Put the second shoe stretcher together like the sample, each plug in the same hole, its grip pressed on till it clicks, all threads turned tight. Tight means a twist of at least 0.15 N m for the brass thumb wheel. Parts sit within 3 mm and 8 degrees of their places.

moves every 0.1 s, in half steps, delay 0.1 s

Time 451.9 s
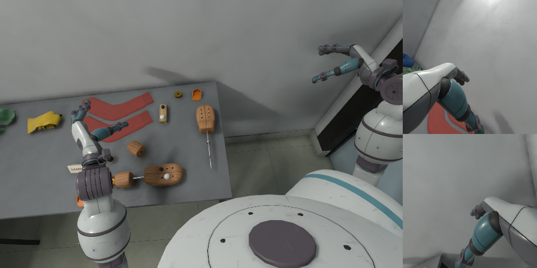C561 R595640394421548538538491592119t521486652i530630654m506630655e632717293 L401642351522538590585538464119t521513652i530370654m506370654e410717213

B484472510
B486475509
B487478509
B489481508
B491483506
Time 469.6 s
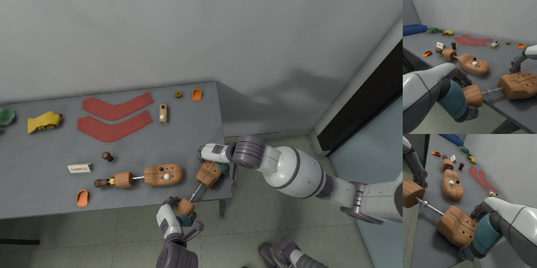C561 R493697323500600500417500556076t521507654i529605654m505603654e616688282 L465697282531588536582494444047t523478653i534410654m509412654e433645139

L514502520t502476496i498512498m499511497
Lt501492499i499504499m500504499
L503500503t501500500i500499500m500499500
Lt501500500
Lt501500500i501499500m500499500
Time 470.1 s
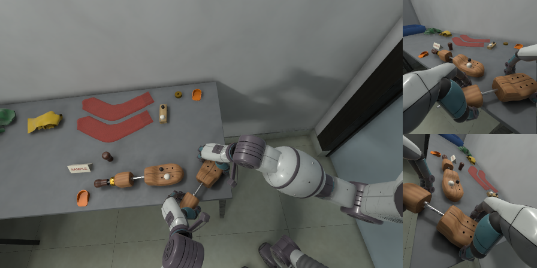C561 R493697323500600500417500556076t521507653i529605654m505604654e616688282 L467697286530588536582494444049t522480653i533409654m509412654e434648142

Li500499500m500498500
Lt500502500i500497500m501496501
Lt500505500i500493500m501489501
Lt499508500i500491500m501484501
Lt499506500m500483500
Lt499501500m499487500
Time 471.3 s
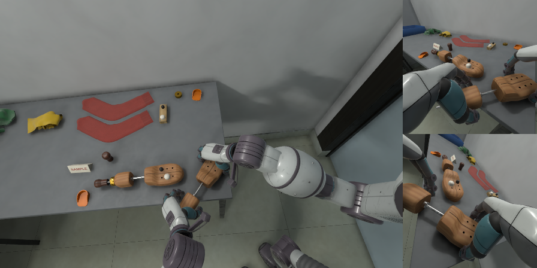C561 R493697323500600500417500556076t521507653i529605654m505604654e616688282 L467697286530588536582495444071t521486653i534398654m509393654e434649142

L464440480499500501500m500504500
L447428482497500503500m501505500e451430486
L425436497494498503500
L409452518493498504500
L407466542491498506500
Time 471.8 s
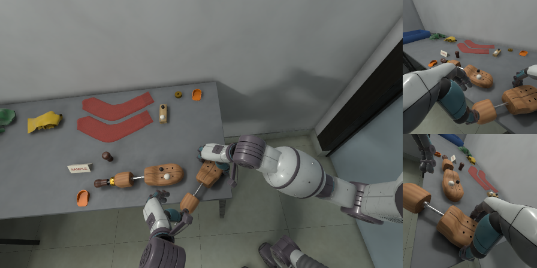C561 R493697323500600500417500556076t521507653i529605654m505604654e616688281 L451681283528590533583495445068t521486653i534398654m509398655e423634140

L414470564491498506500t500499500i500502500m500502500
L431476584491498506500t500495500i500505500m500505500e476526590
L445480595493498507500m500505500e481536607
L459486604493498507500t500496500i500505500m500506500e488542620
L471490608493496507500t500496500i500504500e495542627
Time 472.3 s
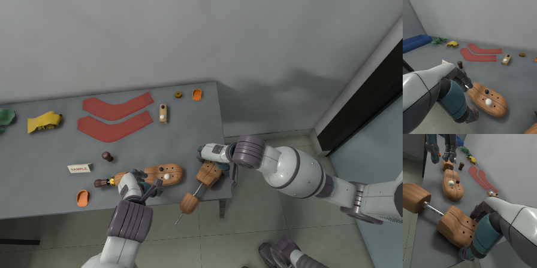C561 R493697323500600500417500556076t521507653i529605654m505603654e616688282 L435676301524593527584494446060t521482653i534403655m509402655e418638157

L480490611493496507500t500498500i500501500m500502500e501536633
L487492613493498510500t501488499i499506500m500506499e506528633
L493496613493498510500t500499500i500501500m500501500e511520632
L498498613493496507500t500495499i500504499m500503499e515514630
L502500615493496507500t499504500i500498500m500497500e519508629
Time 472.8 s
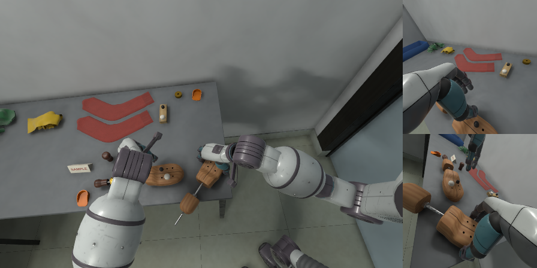C561 R493697323500600500417500556076t521507653i529605654m505603654e616688282 L430674330518596521586495449047t522475653i533408655m509408654e418646190

L508502615494498508500m500498500e523502628
L511502615494498508500e526496625
L514504612494496508500e532492622
L515504613494496508500e536486621
L517506612494496508500e542482618
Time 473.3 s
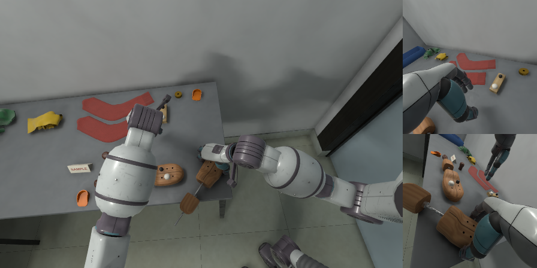C561 R493697323500600500417500556076t521507653i529604654m505603654e616688282 L431674359513598515587496451052t521478653i533406655m509406654e423645224

L521508611493498507500e548478615
L524510611494498508500e552474614
L527512611494496508500e558470611
L528514609494496508500e565466610
L534514609496498507500e573460607
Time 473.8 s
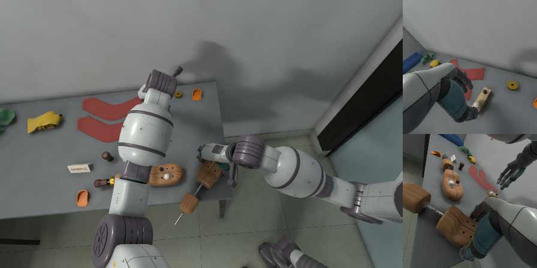C561 R493697323500600500417500556076t521507653i529604654m505603654e615688282 L436677387507599507588497453052t521478653i533406655m509406654e435639254

L538516608496498507500e582456605
L541522602494496508500e582442605
L545526593494496508500e578428600
L540524570498498507500e562434576
L530520546500498506500e547452549
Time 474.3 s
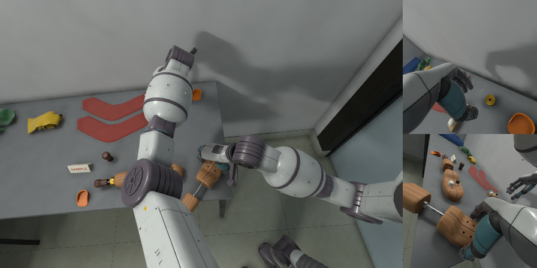C561 R493697323500600500417500556076t521507653i529604654m505603654e615688282 L446681413502600500589498455052t521478653i533406655m509406654e455624283

L517516520e525474526
L508510509e507486510
Le496490501
hold
hold
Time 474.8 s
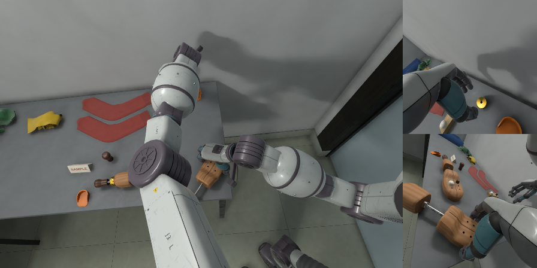C561 R493697323500600500417500556076t521507653i529604654m505603654e616688282 L449684418500600500590500456052t521478653i533406655m509406654e462616291

hold
hold
L503514506t500498500i500501500m500501500e504488507
L506528509500500503500t500499500i501500500e514482514
L507542513t501492499i500504499m500504499e527484519
L507548513501500504500t500499500i500501500m500501500e536494518
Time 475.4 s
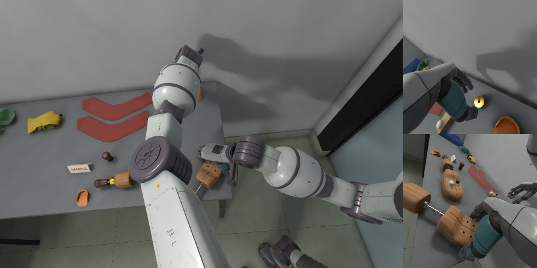C561 R493697323500600500417500556076t521507653i529605654m505603654e616688282 L450689419499600500590501456048t522476653i534407654m509407654e464613293

L504548510t500498500i500501500m500501500
L501542504t500489499i499505500m500505499
L499534501t500501500i500501500m500501500
L499526501t500499500i500501500m500501500
Rt503532497m501488499 L501516501t500494499i500504500m500504500
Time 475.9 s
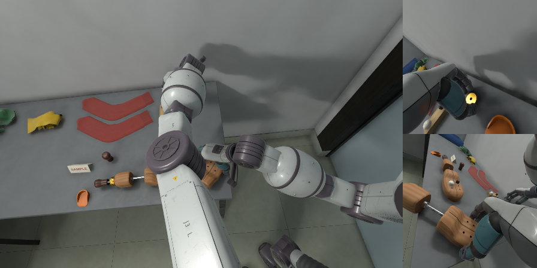C561 R493697323500600500417500556076t521507653i529604654m505603654e616688282 L451698420498600501590502456039t522470652i533411654m509411654e472615295

L500510500t501490498i500506499m500506499
Lt501490498
L497508500t501491498i500505499m500504499
Lm499505499
Lt501491499
Lt501489499i499504500m500506499
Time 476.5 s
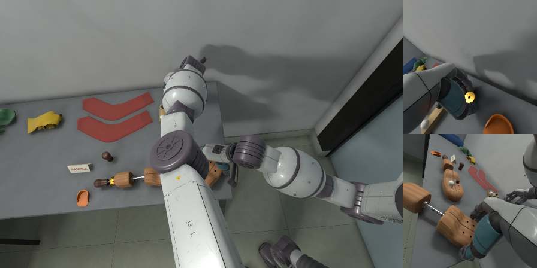C561 R493697323500600500417500556076t521507653i529605654m506604655e616688282 L451699420498600501590502456029t522465651i534417653m509415653e473615296

Lt501488498i499505500
Lt501486497i499507499m500508498
Lt501485496i499508498m500509497
Lt501483496i499508498m499510498
L499504499t501482495i499508498m500510497
L497486494500500500500t501481495i499509498
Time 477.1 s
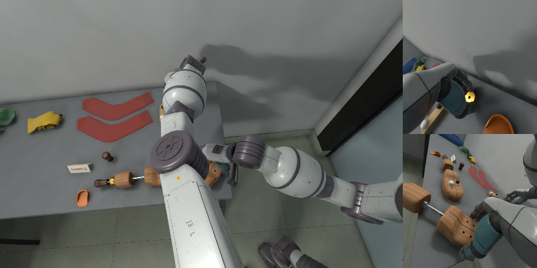C561 R493697323500600500417500556076t521507653i529605654m506604655e616688282 L451699420498600501590502456027t522464652i533418654m509416654e473615296

L496466487503498497500t501480494m500511496
L492456466506496492500
L491460442507496487500t502478494i499510497m499512496e381506434
L489468422510494482500e374514419
L489468408512492478500t502477493i499511497m499513496e374522399
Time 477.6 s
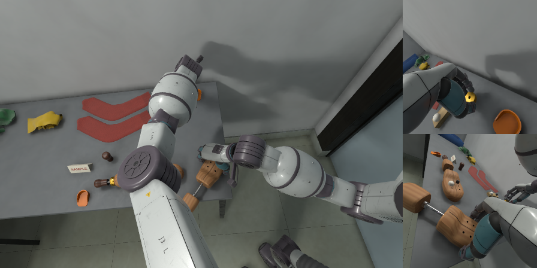C561 R493697323500600500417500556076t521507653i529604654m506603655e616688282 L450691412503600506591500458026t521464652i534418654m509416654e456616287

L486470391513490473500t503476492i498511497e377530382
L486472382515490472500e387534372
L486474380515490472500t503474492i498512497m500514495e402532370
L489480380513490471500t503473491i498513496m500514494e416532367
L488480381513490471500e429530363
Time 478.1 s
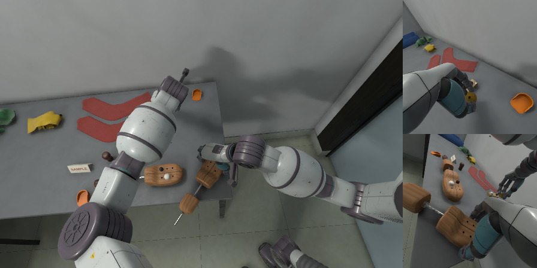C561 R493697323500600500417500556076t521507653i529605654m506603655e616688282 L449684385523595522593486465026t521463653i533418654m509417654e427624257

L488478381515490472500e440528360
L489480380516492471500e447524356
L489484380516492471500e456520354
L488486381515490472500e464514351
L489488380515490472500e473508348
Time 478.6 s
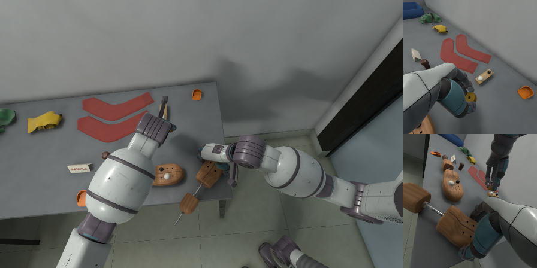C561 R493697323500600500417500556076t521507653i529604654m506603655e616688282 L447678355541583538590469470026t521464653i533418654m509417654e412631221

L489488380515490472500e478500345
L491490378516490471500e486492341
L492490380517490472500e493482340
L492496380517490472500e498470340
L492496380517490472500
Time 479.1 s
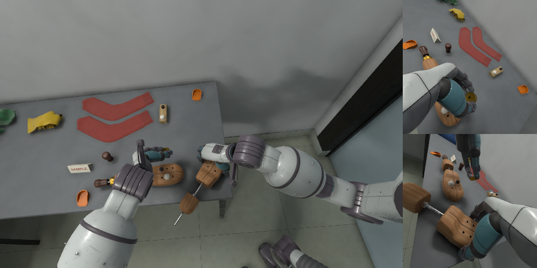C561 R493697323500600500417500556076t521507653i529605654m506603655e616688282 L446675322555562556583452472026t521464653i533418654m509417654e408629173

L492500380517492472500
L495502380516492473500
L495506380516490473500
L495510380517490472500
L496518381517490472500
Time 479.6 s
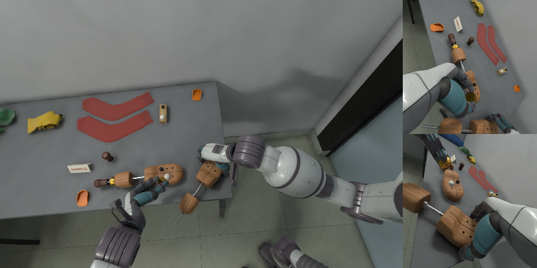C561 R493697323500600500417500556076t521507653i529605654m506603655e616688282 L445675292561539569573438471026t521464653i533418654m509417654e413612137

L496522390516490473500
L500524417512492480500e514432445
L501522443509496486500
L501520460506498489500
L502522462506496489500
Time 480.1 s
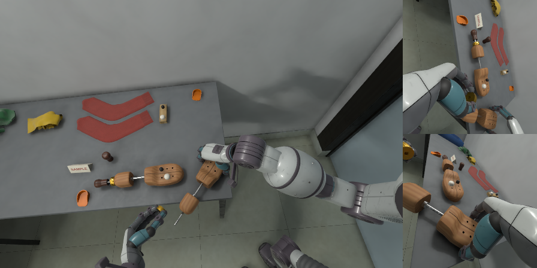C561 R493697323500600500417500556076t522507653i529604654m506603655e616688281 L445679273562523575564430468026t521464653i533418654m509417654e417599123

L501520460507496490500
L506526463507496490500
L505532470506496489500
L506538475506496489500
L505538476507496490500
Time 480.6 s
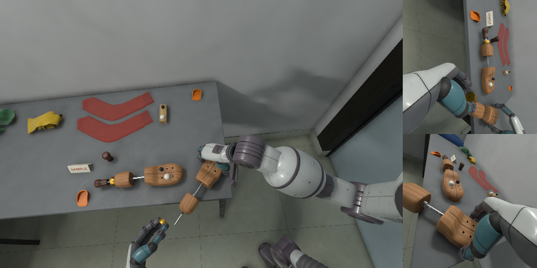C561 R493697323500600500417500556076t522507653i529605654m506603655e616688281 L446685265561512578559427466026t521464653i533418654m509417654e422599117

L507540473507496490500
L507542479507494487500
L506546489507494487500
L506536497506496492500
L503520500
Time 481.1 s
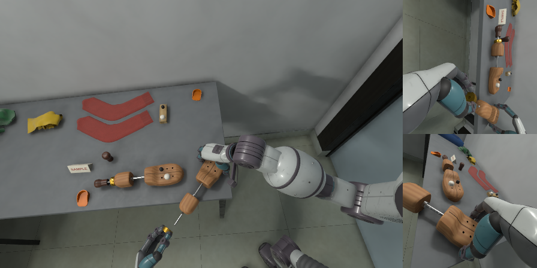C561 R493697323500600500417500556076t522507653i529604654m506603655e616688282 L448696260558501581553423463026t521464653i533418654m509417654e430611113

hold
hold
hold
L507502504
L514500506500498500500
L517500506
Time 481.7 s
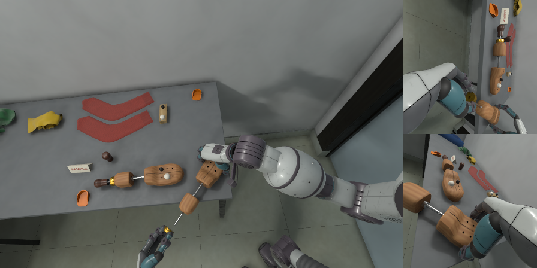C561 R493697323500600500417500556076t522507653i529604654m506603655e616688282 L449697260558501582553423463026t521464653i533418654m509417654e430612113

L515500507501498499500
L511500509
L508500509
L506498509
L507500510
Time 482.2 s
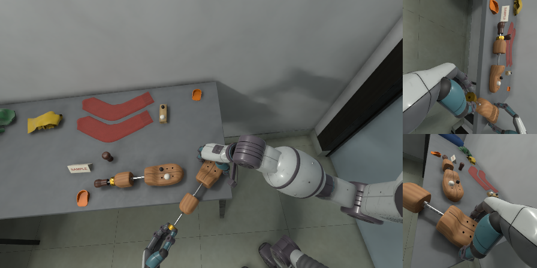C561 R493697323500600500417500556076t522507653i529604654m506603655e616688282 L452697262557500582553423463026t521464653i533418654m509417654e433616112

L506500509
L507500507
L506500506
hold
hold
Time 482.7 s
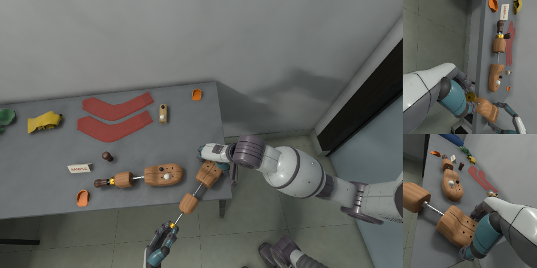C561 R493697323500600500417500556076t521507653i529604654m506603655e616688282 L453697263557500582553423463026t521464653i533418654m509417654e433617113

L500500500
L497500494
L493502490
L490500484
L489500486
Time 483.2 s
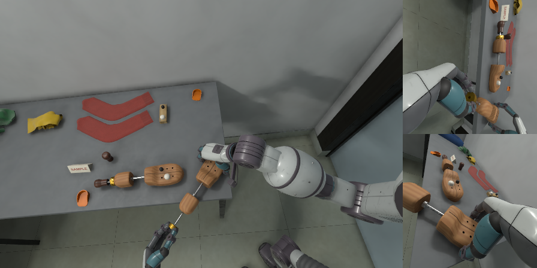C561 R493697323500600500417500556076t521507653i529604654m506603655e616688282 L452697262557500582553423463026t521464653i533418654m509417654e433616113

L492500489
hold
L499500499
hold
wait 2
L503498506
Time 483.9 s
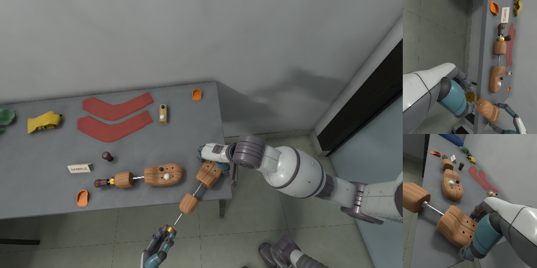C561 R493697323500600500417500556076t521507653i529604654m506603655e616688282 L451697260557500582553423463026t521464653i533418654m509417654e433614112

L505496511
L507496513
L507498510
L507498507
L507498507
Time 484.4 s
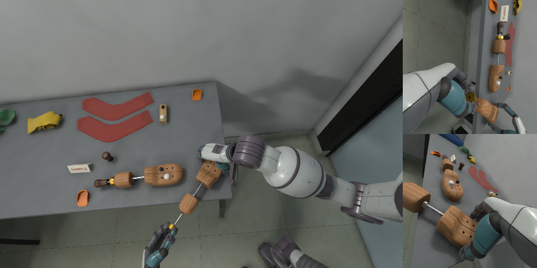C561 R493697323500600500417500556076t521507653i529604654m506603655e616688282 L453696263557500582553423463026t521464653i533418654m509417654e433616113

L506500509
L506500509
hold
hold
hold
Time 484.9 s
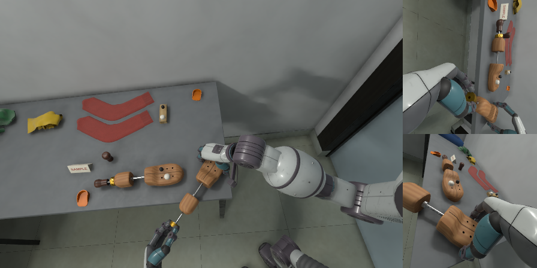C561 R493697323500600500417500556076t521507653i529604654m506603655e616688282 L454696264557500582553423463026t521464653i533418654m509417654e433618113

L504500507
L510500516t503475491i499511497m500513495
L517500523
L519500529t502476492m500512496
L521500530
L518498527
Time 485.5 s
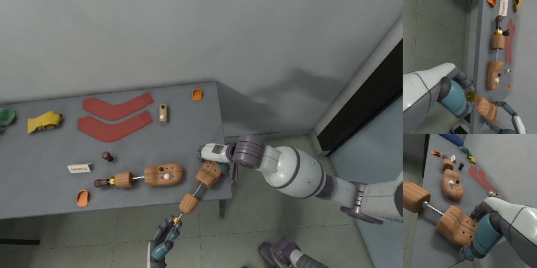C561 R493697323500600500417500556076t521507653i529605654m506603655e616688282 L457696269557500582553423463026t521463652i534418654m509417654e434624116

L512500519
L510500513500500503500
L506500506511500517500
L504500501522500531500
L503500500529500539500
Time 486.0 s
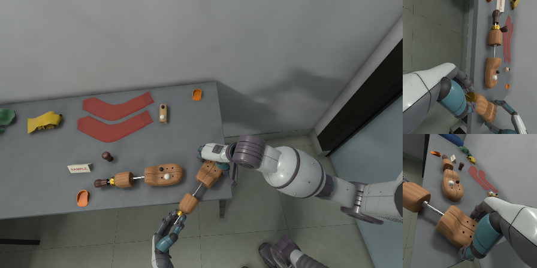C561 R493697323500600500417500556076t521507653i529604654m506603655e616688282 L459696273557501582556427462026t521464652i534418654m510417654e438629116

L503500500532500542500
L503500500537498550500e613580482
L503500500550498566500t503477493
L501500501561498580500
L503500500568498590500e631606543
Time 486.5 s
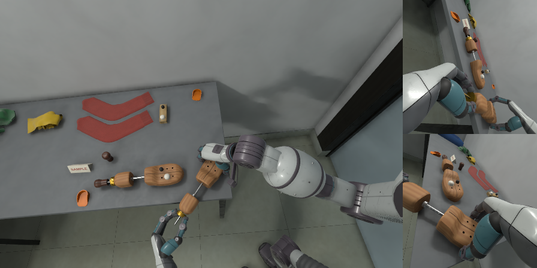C561 R493697323500600500417500556076t521507653i529605654m506603655e616688282 L460697273557501582579472446026t521464652i534419654m510417654e464648111

L501502499569498594500
Rt501532497i500482499m501488498 L500504500571500596500e574592587
L499504501571500596500
L500504503569502594500
L501502501569502594500t504477493i498509498
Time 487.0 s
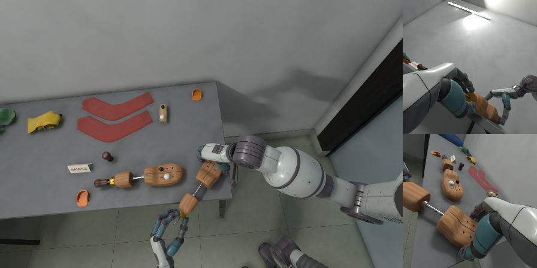C561 R493697323500600500417500556076t521507653i529605655m506603655e616688282 L460697273556501583561567458026t521464653i534419654m510417654e487671128

L499500501569502594500
L499502504562502584500t502484496i499506499m499507498
L499500504540504556500t499496499i500502499m500502499
L499500501510504516500t499500500i500500499m500499500
L501498499474504464500t499500500i500499500e519494471
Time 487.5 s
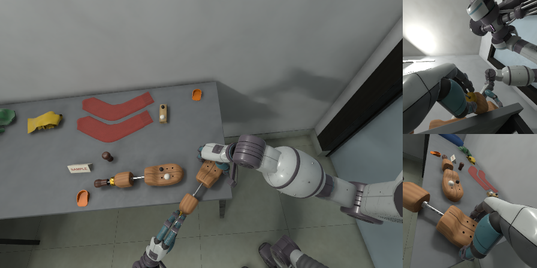C561 R493697323500600500417500556076t521507653i530605655m506603655e616688282 L460698273556499583495600504027t523465653i534418654m509417654e480680149

L504498499446502424500t499500500i500499500m500498500
L503496500435502407500i500499500
L499496499432500404500t500501499i500498500m500497500
L497498500431498403500t501500499m500499500
L499498499431498403500i500499500e492432399
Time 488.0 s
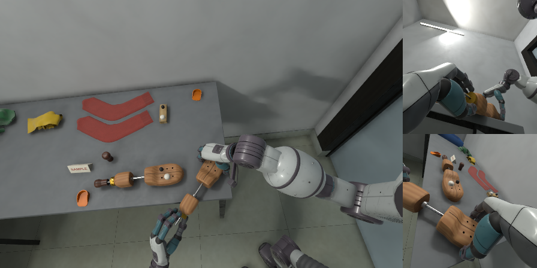C561 R493697323500600500417500556077t521507653i530605655m506604655e616688282 L460697273558500581556573460035t520470653i534416654m509414654e485671128

L499498499431498403500t502497499i500501500
L499500499431498406500i500501500
L500502500432498410500
L500502500436498414500t501502501m500501501
L500500500445500426500t500503501i500503500m500504500
